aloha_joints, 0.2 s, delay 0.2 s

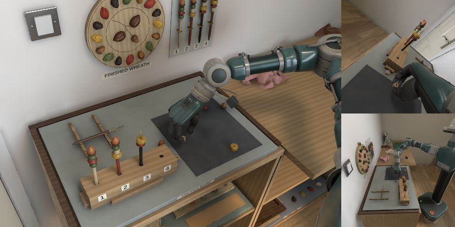R joints 112 69 -119 107 115 -47 -35, 499 -215 65, 0 0 -100, 49 87 0, 6, tips 14 34 124, 25 57 126, 6 55 125, -10 41 58, -21 40 53. Torso joints 579. Base. Camera 224 427 785, 33 -66 -67, -87 -49 5
[1.948, 1.202, -2.083, 1.867, 2.004, -0.819, -0.605, 0.07, 0.014, 0.034, 0.124, 0.025, 0.057, 0.126, 0.006, 0.055, 0.125, -0.010, 0.041, 0.058, -0.021, 0.040, 0.053, 0.579, 0.000, 0.000, 0.000]

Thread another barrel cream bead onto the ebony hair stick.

[2.096, 1.062, -2.049, 1.832, 2.074, -0.908, -0.460, 0.00, 0.016, 0.045, 0.120, 0.022, 0.049, 0.123, 0.006, 0.052, 0.123, -0.010, 0.041, 0.057, -0.021, 0.041, 0.051, 0.577, 0.000, 0.000, 0.000]
